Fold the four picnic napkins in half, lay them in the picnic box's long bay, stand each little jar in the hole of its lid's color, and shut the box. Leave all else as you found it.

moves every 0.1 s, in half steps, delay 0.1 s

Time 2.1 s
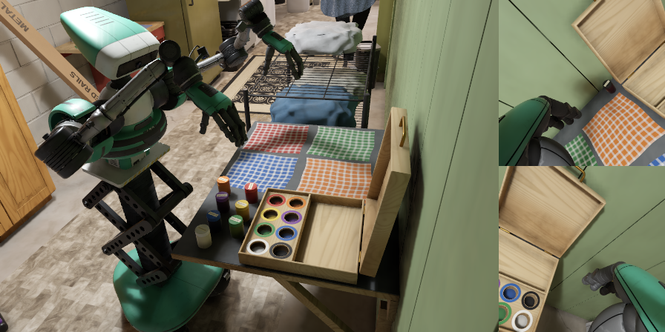C533 R475612455500600500588500452096t515488623i521606624m504606625r487607622l472604602e386607435 L516613555500600500412500548096t515512623i521394624m504394625r487393622l472396602e474615633

hold
B503501506
B509502521
B517504539
B524506552
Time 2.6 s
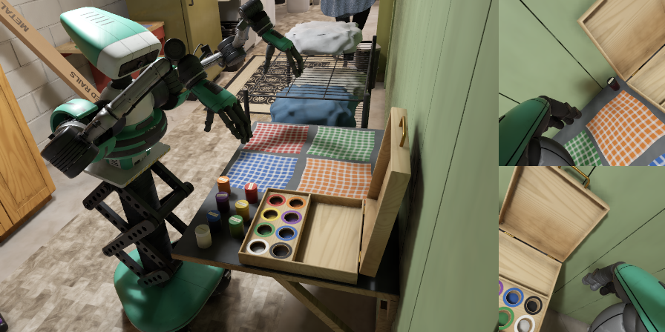C533 R480612459501600500590500456096t515488623i521606624m504606625r487607622l472604602e391607435 L517613560501600500410501544096t515512623i521394624m504394625r487393622l472396602e474615635

L509504502 B526507556
B523506551
B517504538
B508501519
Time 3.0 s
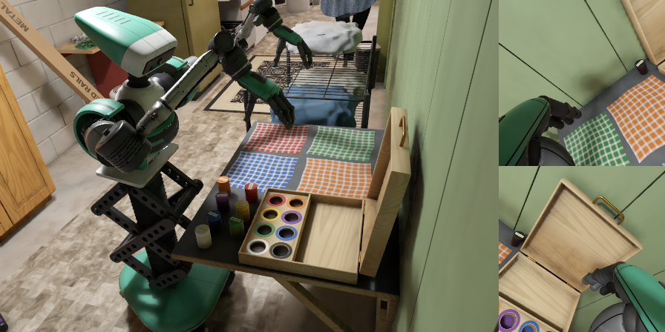C533 R506613474499600500595501470096t515488623i521606624m504606625r487607622l472604602e419607437 L528614580500600500405500530096t515512623i521394624m504394625r487393622l472396602e470615647

hold
hold
hold
hold
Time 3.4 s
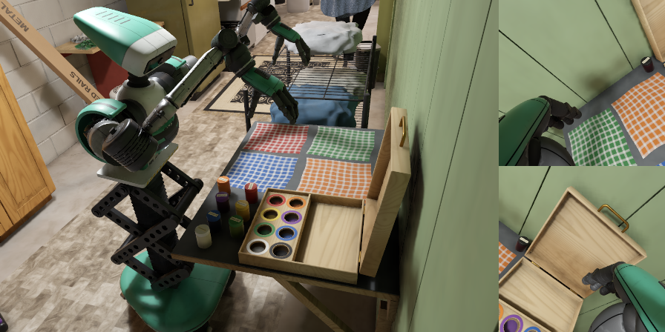C533 R506612476500600500596500471096t515488623i521606624m504606625r487607622l472604602e424607437 L526613582501600500404501528096t515512623i521394624m504394625r487393622l472396602e469615649

hold
hold
hold
R495506506t500501500r500499500 L494504500t500499500r500501500
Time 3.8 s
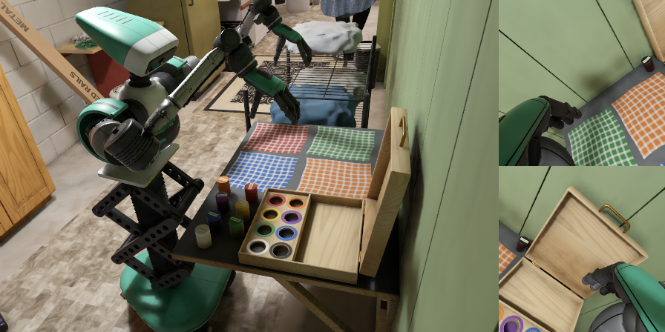C533 R507613476500600500596500471096t515488623i521606624m504606625r487607622l472604602e425607437 L527613582500600500404500528096t515512623i521394624m504394625r487393622l472396602e469615649

R494516514500498500500t500502501i500498501m500497500r500497500l500498501 L494514500500502500500t500498501i500502501m500503500r500503500l500502501
R491530526500496500500t500506502i500497501m500498500r500498500 L490530501500504500500t500492502i500505501m500504500
R488540537500496500500t500504501i500498501m500498500r500498500 L485540500500506500500t500496501i500502501m500502500r500502500
R484550546500494500500t500504501i500498501r500497500l500498501 L479550500500508500500t500496501i500502501r500503500l500502501
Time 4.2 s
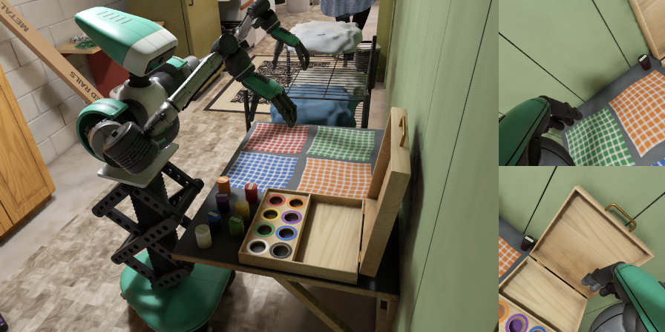C533 R505617480500600500596500473096t515492624i521603625m504604625r488604622l472602603e424608437 L525618582500600500405500530095t515507624i521398625m504397625r488396622l472398603e468617651

R480558552500494500500t500508501i500496501m500498500r500495500l500497502 L477558500500510500500t500498500i500503500m500503500l500499500
R478562554500494500500t500502500i500496500m500495500l500499501 L475562501500510500500t500497501i500503501m500501500r500504500l500503502
R481562556501492502500t500503500i500496500m500495500r500495500l500498501 L475560499500510500500t500489502i500505501m500503500r500505500l500504502
R481562556502492501500t500500499i500497499m500495500l500497501 L477560498498510501500t500497500i500498499m500504500l500501501
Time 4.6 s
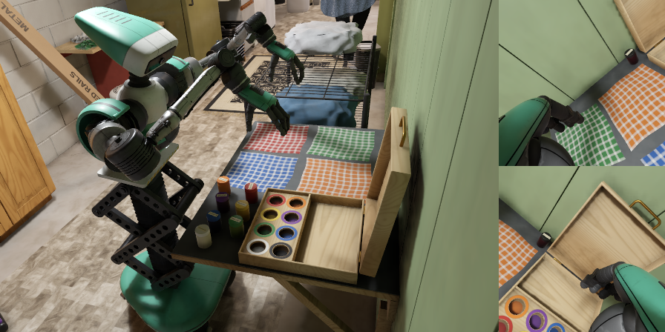C533 R502629491501600500597499477087t515497625i521599626m504601625r488599622l472600604e425612436 L520630582501600501407501537089t515504625i521402627m504398625r488400622l472399604e463621657

R480562554502492499500t500503500i500496500m500495500r500495500 L477562498499510502500t500500499i500501499m500505500r500505500l500502501
R480562554500494500500t500503500i500496500m500495500 L475562499501508502500t500503498m500505500r500504500
R480560554500494500500t500504500m500499500r500495500l500495503 L475560499500508500500t500500499i500504499m500505500r500505500l500503502
R481562556500492500500t500515501i500492501m500497500 L477560500500510500500t500497499m500505500r500504500
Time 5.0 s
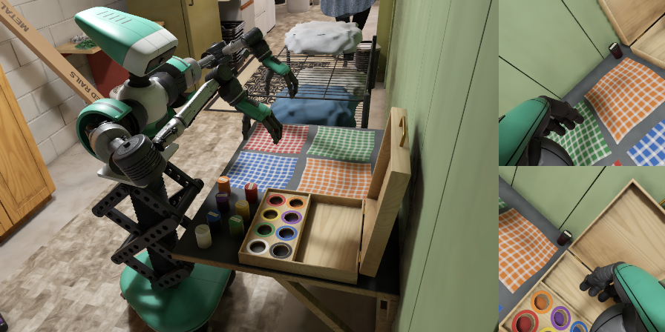C533 R498643502500600500598500482079t515500625i521594626m504595625r488594622l472597606e427616436 L515643581500600500410500543082t515501625i521404626m504404625r488406622l472402606e457625662

R481562556500492500500t500502500i500496500m500495500r500496500l501493503 L477560500500510500500t500495500i500504500m500505500r500505500l501505502
R478562554501494502500t500502499i500497499r500496500 L475562501500510500500t500495500i500505500m500505500r500504500l500505502
R478562554501494502500t500499499i500498499m500495500r500495500l500495501 L475562501500510500500t500494500i500505500m500505500r500505500l500505502
R481562556500492500500i500496500m500495500r500496500 L475560499498508501500t500495500i500504500m500505500l500504501
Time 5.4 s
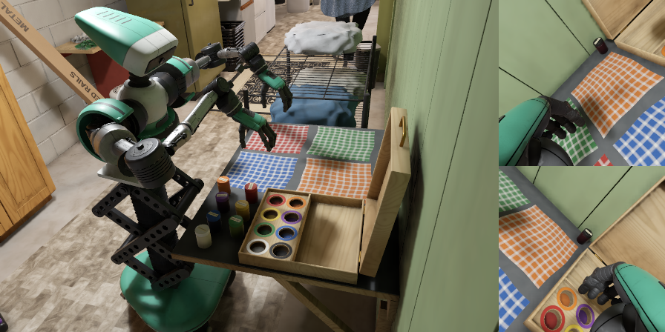C533 R493656514500600500599500487068t515506625i521588625m504590625r488589622l473590609e432621439 L510656581500600501413500549071t515496624i521410625m504410625r488411621l473409609e450627666

R481560556502492499500t500504500i500494500m500495500r500495500l500496500 L477560498498508501500t500495500i500505500m500505500r500505500l500504500
R480560554502494499500t500504500m500495500 L477562498500510500500t500495500i500505500m500505500l500504500
R480560552500494500500t500504500i500498500m500499500r500495500l500496500 L477560498500510500500t500495500i500505500m500505500r500505500l500504500
R483556549500494500500t500516499i500492500m500496500 L477554500500508500500i500505500m500504500l500503500
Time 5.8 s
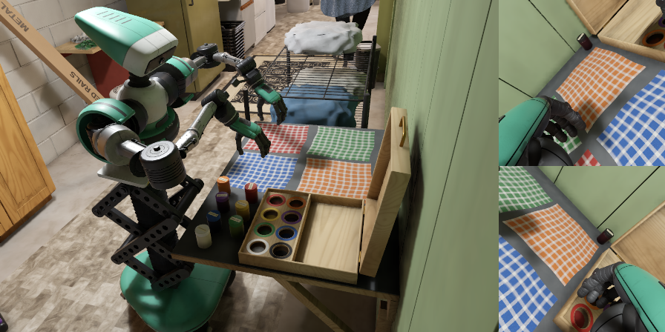C533 R489669525500600500600500492058t515510624i521583625m504584625r488583622l473585609e437626444 L506669581500600500417500555058t515490624i521416625m504417625r488417621l473415609e444628669

R485546542500494500500t500504500i500497500m500495500l500498500 L482546501500506500500t500493500m500502500r500503500l500503500
R488534531t500506500i500495500m500496500l500499500 L487534500500506500500t499499500i500502500m500502500l500501500
R493522519t500495500i500501500m500498500 L491520498t500494500i500504500m500502500
Ri500501500 L496508499t500501500i500501500m500501500
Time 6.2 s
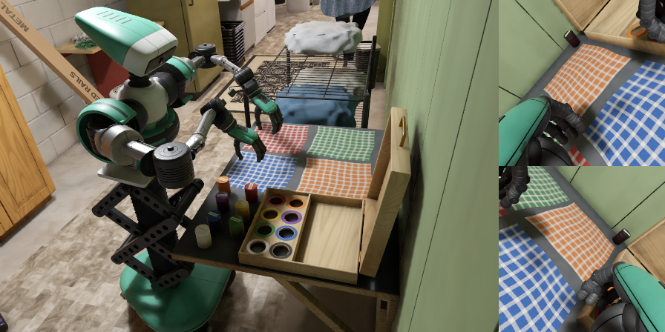C533 R487678533500600499600500496045t515518624i521578625m504580625r488580622l472582609e442630450 L502678581500600500419500559050t515485624i521420625m504420625r488420622l473418609e441628670

R498502501 L498502501t500501500
hold
R498500501500498500500
hold
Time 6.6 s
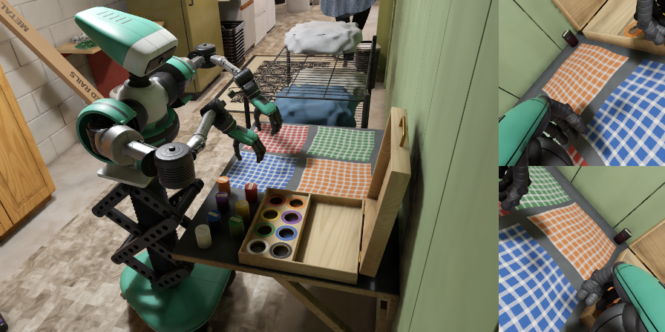C533 R486679533500600500600500496050t515514624i521579625m504580625r488580622l472582609e443631450 L502679581500600500419500559049t515485624i521421625m504421625r488420622l473418609e441628670

hold
R500506500502502499500 L500506500
R500514500 L500514500498498501500
R498528501502504499500 L499528502498496501500
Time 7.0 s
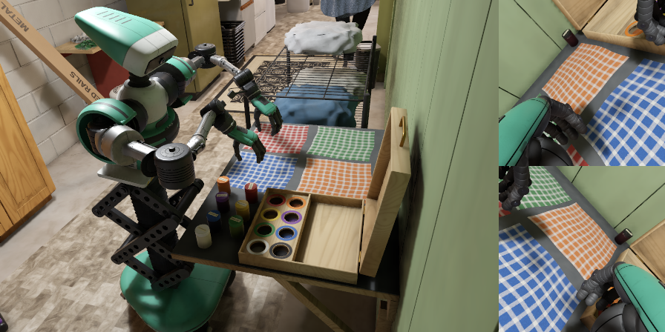C533 R486680534500600500600500495050t515514624i521579625m504580625r488580622l472582609e443631450 L502680581500600500419500559049t515485624i521421625m504421625r488420622l473418609e441628670

R498540501504506499500 L497542503497492503500
R498550501506508498500 L497552503497490503500
R498558501506508498500 L497558505496490501500
R496560501504508499500 L497560505496492501500
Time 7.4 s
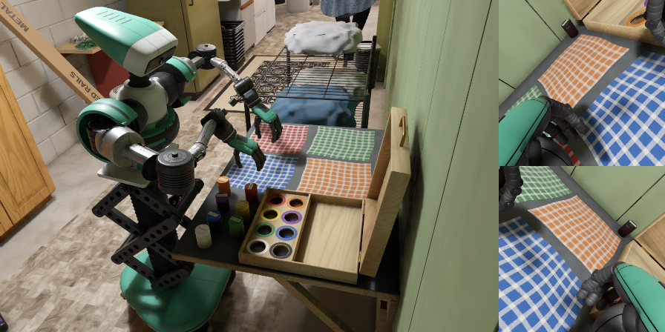C533 R486689534501600503600499491050t515514624i521579625m504580625r488580622l472582609e442635450 L502689581499600497416500554050t515485624i521421625m504421625r488420622l473418609e441629670

R497556503504508499500 L497560503494492502500
R497548503504508499500 L499552502496492501500
R498542501504506499500 L499542502498494501500
R499532498 L499530502
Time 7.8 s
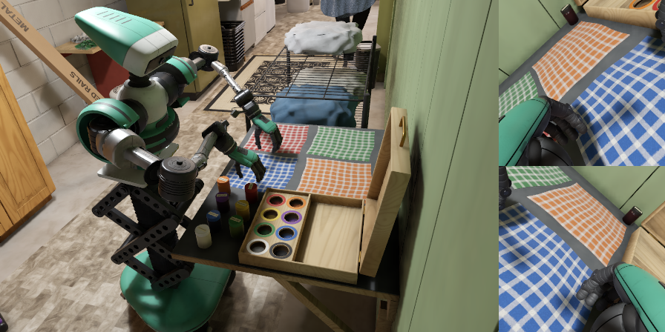C533 R486700534502600506599499485050t515514624i521579625m504580625r488580622l472582609e442642451 L501701582498600494413501549050t515485624i521421625m504421625r488420622l473418609e441631670

R498524499 L498522501498498501500
R500516500 L498518501
R500516500 L500516500500500500500
R500514500 L500514500
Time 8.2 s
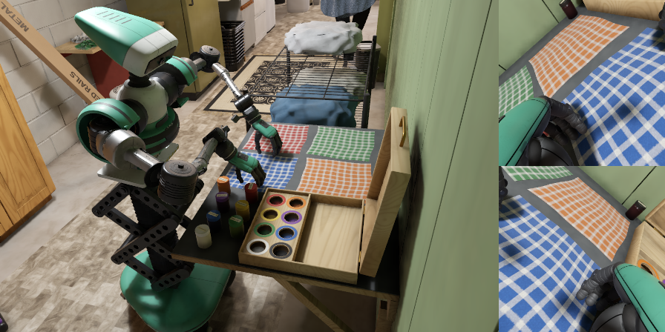C533 R486705534502600506599499485050t515514624i521579625m504580625r488580622l472582609e442644452 L501706582497600493412501548050t515485624i521421625m504421625r488420622l473418609e442632669

R500512500 L500512500
R500508500 L500508500
R498506501 L500506500
hold
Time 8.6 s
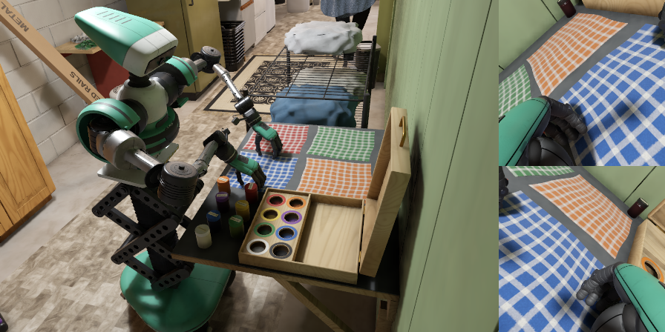C533 R486708534503600506599498485050t515514624i521579625m504580625r488580622l472582609e442646452 L501708582498600493413501548050t515486624i521421625m504421625r488420622l473418609e443633669

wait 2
Rt500503500i500499500r500495500l500496500 Lt500496500i500502500r500505500l500505500
R500502500t500511499i500495500m500497500r500494500l500494500 Lt501490499i500505499m500502500r500506500l500506500
Rt501518497i500491499m500495499 Lt501483498i500509499m500504500
Rt501518497i500490499m500494499r500496500l500497500 Lt501482497i500508499m500505499r500503500l500503500
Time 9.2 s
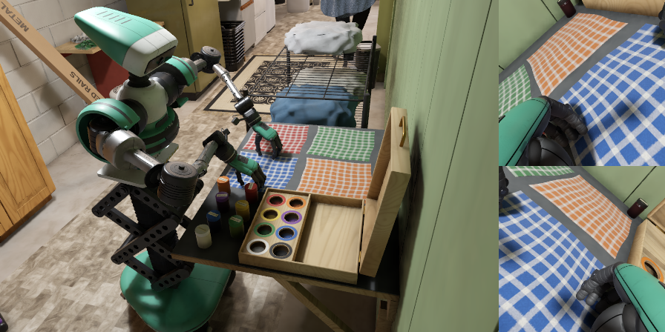C533 R486708534503600506599498485046t515518624i521577625m504580625r488577622l472578609e442646452 L501708582498600493413501548048t515485624i521423625m504421625r488424622l473422609e443633669

Rt500494501i500502500m500496500r500501500l500502500 Lt501485497i500508499m500507499r500504500l500504500
Ri500505501 L497502503t499511502i500495501m500502501r500498500l500498500
Rm500497501
R498502501t499497501i500500501m500495501r500499500l500499500 Lt499512502i500495501m500503501r500498500l500498500
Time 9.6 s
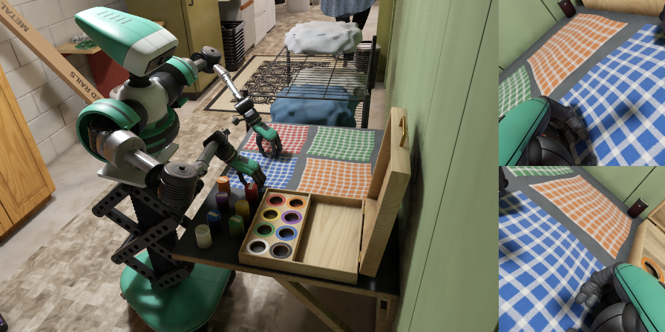C533 R486708534503600506599498485038t516523624i521574625m504577625r488575622l472578609e442646452 L502708582498600493413502549026t516468622i521431624m504424624r488428622l472425609e443633669

Rt500504500i500498500m500499500r500495500l500495500 Lm500505501
Rt500510498i500495499m500498499 Lt500502500
Rt500499500i500499500m500497500r500501500l501500500 Lt500501500m499505500
Rt500499500m500499500r499500500l500499500 Lt500497500i500502500m500503499r500504500l500504500
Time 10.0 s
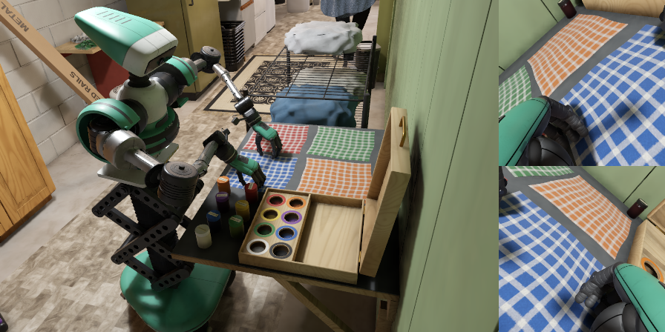C533 R486708534503600506599498485037t515523624i521573625m504577625r488572622l472574609e442646452 L502707582498600493413502549040t515480624i521425625m504424626r488425622l472423609e443632669

Rt500503500i500497500m500498500r500498500l500497500 Lt501488498i500506499m500504499r500505500l500505500
Rt500499500i500499500r500499500l500499500 Lt500498500i500501500m500502499r500503500l500503500
Rt500501500i500498499m500499500r500498500l500499500 Lt501492498i500505499m500505499r500503500l500504500
Rt500506499i500495499m500497500r500497500l500498500 Lt500503501i500500501m499500500r500499500l500499500
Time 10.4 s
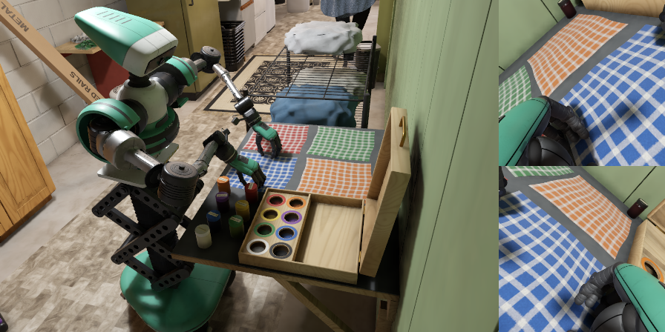C533 R486708534503600506599498485034t515525624i521571625m504577625r488571622l472572609e442646452 L501708582498600493413502549032t515473623i521429625m504424625r488430622l472427609e443633669

Rt500500501i500499500m500496500r500499500l500500499 Lt500496500i500503500m500502500r500501500l500501500
Rr500501500l500501500 Lt501488497i500507498m500505499r500501500l500501500
Rt500496501m500495500 Lt500503501i500499500m500505500r500499500l500499500
Rt500505499i500498500m500499500r500498500l500497500
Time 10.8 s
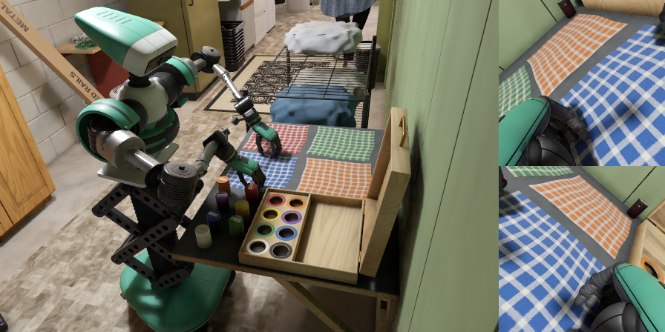C533 R486708534503600506599498485032t515525624i521569625m504577625r487570622l472572609e442646452 L501708582498600493413502549026t516470623i521433625m504424625r488431622l472429609e443633669

Rt501514496i500492498m500497499r500497500 L498502501t499510502m500505500
Rt502522493i500488497m500494498 Lt500498500i500501500m500500501r500503500l500503500
Rr500498500 Lt500490498i500505499m500501500
Rt501508497m500495499r500498500l500499500 Lt501483496i500509498m500503499
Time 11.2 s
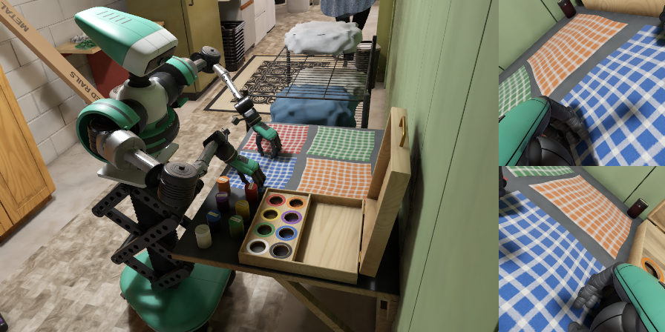C533 R486708534503600506599498485016t516538621i521562624m504575624r487568622l472570609e442646452 L501708582498600493413502549031t515475624i521430625m504426625r488430622l472428609e443633669

Rt498481506i500510503m500495502r500501500l500502500 Lt501484495i500508498m500504499r500502500l500502500
Rt498481507i500509503m500498502r500501500l500500501 Lt501485495i500508498m500506499r500502500l500502500
Rm500497501 Lt499513504i500495502m500501501r499500500l501500500
Rt500495501m500496500r500499500l500499500 Lm500504501r500499500l500499500
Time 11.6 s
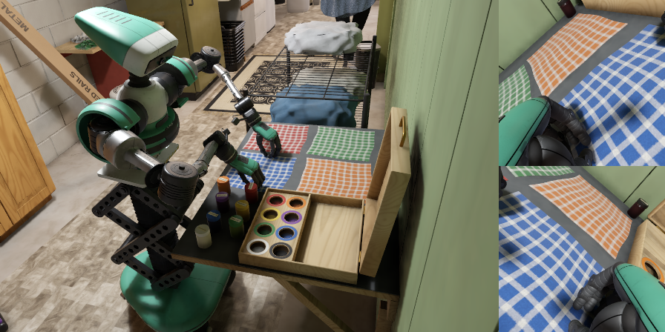C533 R486708534503600506599498485021t515532624i521566625m504571625r487568622l472571609e442646452 L501708582498600493413501549007t516456619i521440623m504428624r488433622l472431610e443633669

Rt500501500i500498500m500495500r500498500l500498500 Lt499512504i500495502m500499501r500502500l500502500
Rt500502500i500499500m499500500r500497500l500497500 Lt500497500i500502500m500501500r500503500l500503500
Rt500508498i500497499m500499499r500496500l500496500 Lt500501500i500501500m500505500r500501500l500501500
Rt501512497i500495499m500497499 Lm500505500
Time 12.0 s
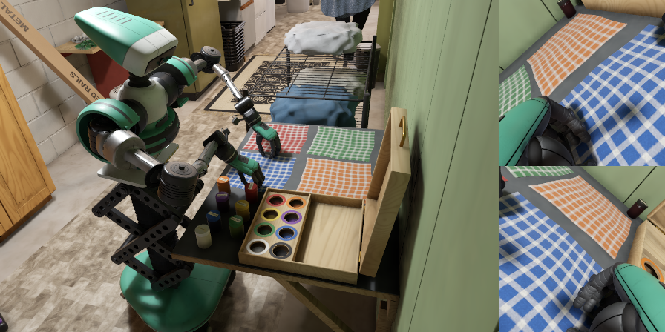C533 R486708534503600506599498485024t515528625i521566625m504570626r487566622l472568610e442646452 L501708582498600493413502549022t515469624i521435625m504428625r488435622l472433610e443633669

Rt500498500i500499500m500495500r500501500l500501500 Lm500502500
Rr500502500 Lm500506500
Rt500497501i500501500m500499500r500499500l500499500 Lt500497500i500502500m500502500r500504500l500504500
Rt501509498i500496499m500498499 Lt501487496i500507498m500504499
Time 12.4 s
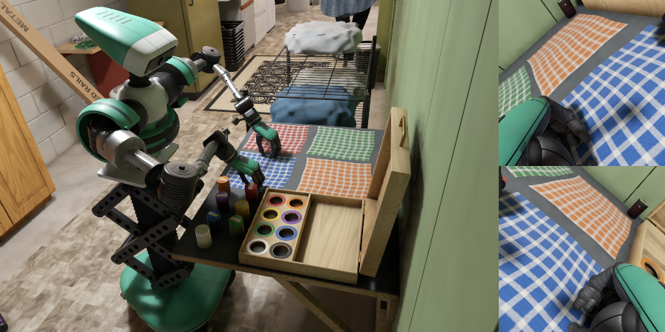C533 R486708534503600506599498485020t515531624i521564625m504570626r487565622l472567610e442646452 L502708581498600493413502549023t515471624i521435625m504429625r488434622l472432610e443633669

Rt500503499i500499500r500496500l501496500 Lt502477492i500512496m500507497
Rt501509497i500495499m500495499 Lt502478491i500512496m500508497r500502500
Rt501514494i500492497m500492498 Lt500505502i500497501m500501500r500501500
Rt501516494i500491497 Lt500503502i500501501m500500501r500501500l500501500
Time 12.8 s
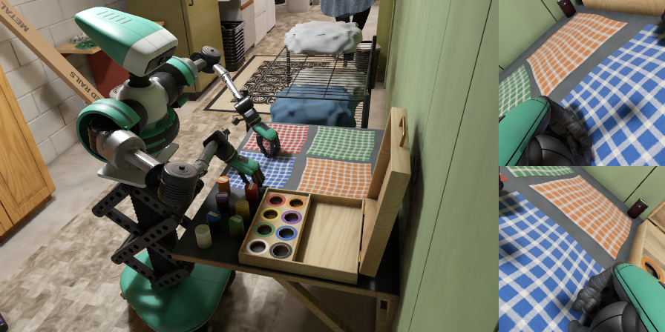C533 R486708534503600506599498485014t516536623i521561625m504570625r487562622l473564610e442646452 L501708582498600493413501548000t516453619i521444623m504435623r488438622l472436610e443633669

Rt499489504i500505502m500500501r500503500l500503500 Lt499516505i500494502m500501502r500497500l500498500
Rt499485506m500502502r500502500l500502500 Lm500501502r500497500
Rt500494503i500502501m500501501r500498500l500498500 Lt499508502i500497501m500502501r500499500l500499500
Rt500496501i500501500m500500501r500499500l500499500 Lt500499500i500501500m500498500r500505500l500505500
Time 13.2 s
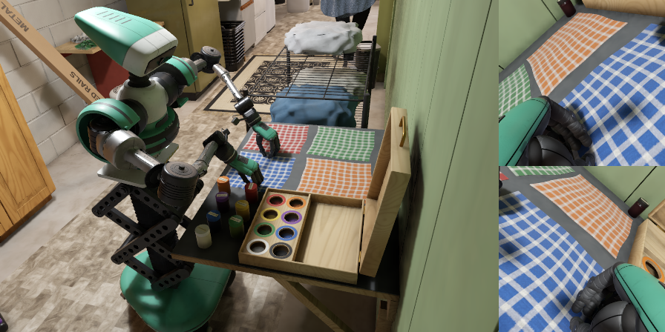C533 R486708534502600506599499485011t515536623i521561625m504564624r487563622l473565610e442646452 L501708582498600493412501548013t515466623i521439625m504436625r488437622l472435610e443633669

Rt499499500i500498500m500497501r500498500l500498500 Lt501486496i500507498m500501499
Lt503476491i499512495m500504498
Rm500496501 Lt503474489i499513495m500506498
Rt501508498i500497499m500499500r500497500l500497500 Lt502484493
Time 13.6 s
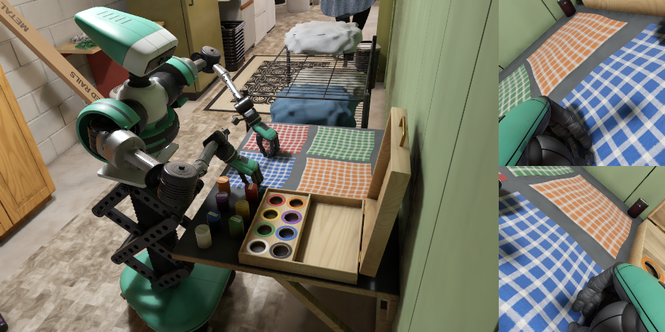C533 R486708534503600506599498485012t515534624i521560625m504562625r487561622l473563610e442646452 L501708582498600493412501548000t516456620i521445623m504437624r488441622l472440610e443633669

Rt502517494i500492497m500497498r500496500l500497500 Lt499514505i501496502m500498502r500498500l500498500
Rt501500500i500499500m500499500r500498500 Lt500511504r500501500l501500500
Rt500501500i500499500m500497500r500497500l500497500 Lt501502501i500501500m500499501r500502500l500502500
Rt499492504i500502502r500501500l500501500 Lt500505502i500500501m500501502r500501500l500501500
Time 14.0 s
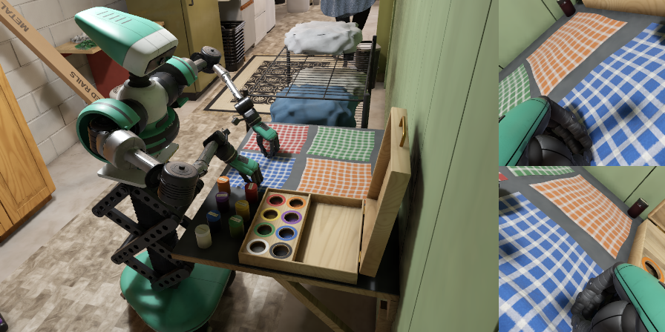C533 R486708534503600506599498485000t516544621i521556624m504561624r487557622l473560610e442646452 L501708582497600493412501548003t515460622i521442624m504441624r488441622l472439610e443633669

Rt500503499i500498499m500499499r500498500l500499500 Lt501498500i500501500m500499501r500502500l500502500
Rt499496501i500501500m500498500r500502500l500502500 Lt501491497i500505498m500501500
Rt500499500i500500501m499500500r500497500l500497500 Lt500502501i500502500m500502501r500501500
Rt500506499i500497500m500498500 Lt500499500i500501500m500500501r500502500l500503500
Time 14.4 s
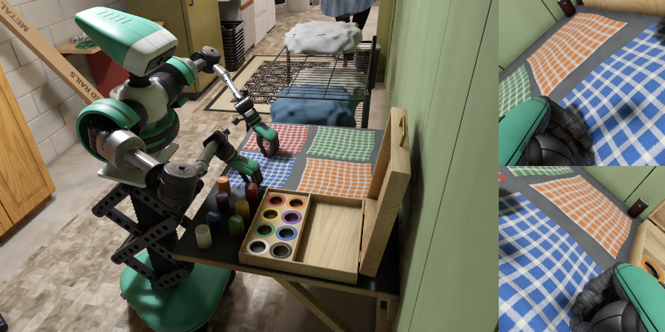C533 R486708534503600506599498485002t516540623i521556624m504561625r487557622l472559610e442646452 L501708582498600493412501548000t516458622i521444624m504442624r488444622l472441610e443633669

Rt500499501i500499500m500497500r500499500l500499500 Lt501492497i499506498m500503499r500502500
Rm500496500r500501500 Lt500503501i500499500m500499500r500501500l500500499
Rt500498500i500499500m499500500r500500499l500500499 Lt500496499i500502500m500502500r500502500l500502500
Rt501511496i499494498m500498499r500498500l500497500 Lt500506502i500499501m500500501r500498500l500497500
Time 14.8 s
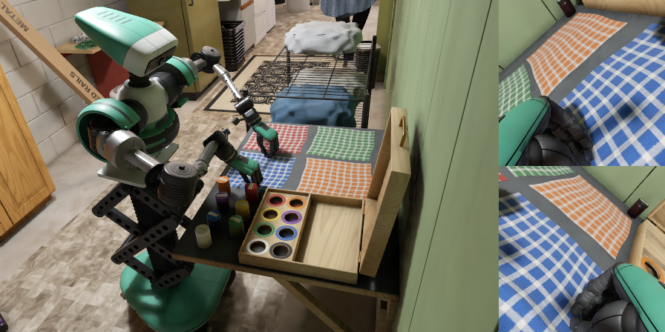C533 R486708534503600506599498485003t515539624i521556625m504560625r487556622l472558610e442646452 L501708582498600493413501548000t515456622i521445624m504443624r488445622l472444609e443633669

Rt500501500i500499500m500498500l500497500 Lt500500502i500502501m500503501r500503500l500503500
Rt500500502i500498501m500496501r500495500l500495500 Li500503501m500504501r500505500l500506500
Rt500499502m500501501r500495500l500494500 Lt500497500i500505500l500505500
Rt500502501i500495500m500501500r500495500l500495500 Lt500494500i500506499m500499500r500505500l501505500
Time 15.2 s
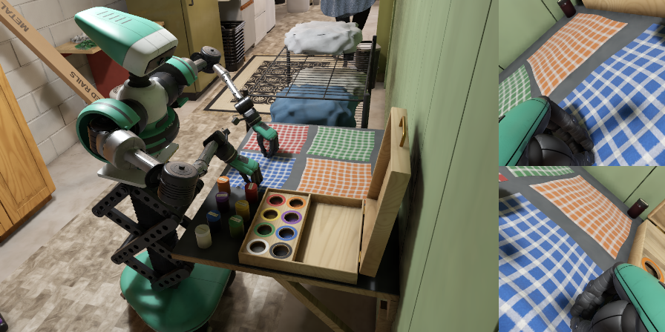C533 R486708534503600506599498485001t515541624i521554625m504559625r487553622l472554609e442646452 L501708582498600493413501548000t515459625i521446626m504444625r487448622l472446609e443633669

Rt500506500i500494499r500496500 Li500507498m500499499
Li500505498m500501499
Rt501507498i500494498m500498500r500501500l500502500 Lt502484494i499511496m500507498
Rt502520491i498485494m500492498r501500500l501500500 Lt503472487i498518493m500511497
